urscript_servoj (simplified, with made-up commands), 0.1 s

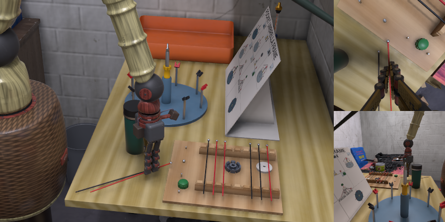R joints 5 16 41 104 1 18 136, 483 -34 899, 2 0 -100, 61 -79 1, 2. Torso joints 324. Camera 651 -1213 1831, -9 85 -52, 99 12 2
servoj([0.0817, 0.2868, 0.7072, 1.8216, 0.0212, 0.3072, 2.3821])
rq_move(252)
set_torso([0.324])

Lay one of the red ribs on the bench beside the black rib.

servoj([0.1102, 0.2792, 0.7454, 1.8588, 0.0210, 0.2406, 2.4233])
rq_move(255)
